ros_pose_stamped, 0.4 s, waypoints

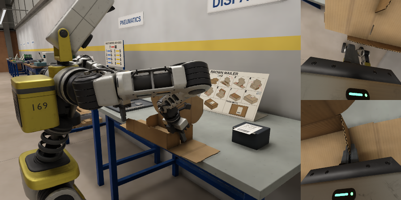R 487 -153 26, 49 2 -87, 4 -100 0, 3. L 357 155 69, 10 0 -99, 3 -100 1, 0. Base. Camera -186 -832 431, 57 79 -23, 81 -59 -2
right_pose: {position: {x: 0.4867, y: -0.1532, z: 0.0261}, orientation: {x: -0.967, y: -0.018, z: -0.253, w: 0.005}}
right_gripper: {position: 0.0026}
left_pose: {position: {x: 0.3571, y: 0.1548, z: 0.0686}, orientation: {x: 0.999, y: 0.015, z: 0.052, w: 0.002}}
left_gripper: {position: 0.0000}
base: {forward: 0.0000, left: 0.0000, turn_left: 0.000}

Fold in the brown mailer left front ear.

right_pose: {position: {x: 0.4867, y: -0.1534, z: 0.0198}, orientation: {x: -0.966, y: -0.017, z: -0.258, w: 0.005}}
right_gripper: {position: 0.0000}
left_pose: {position: {x: 0.4107, y: 0.1448, z: 0.0597}, orientation: {x: 0.999, y: 0.015, z: 0.050, w: 0.000}}
left_gripper: {position: 0.0002}
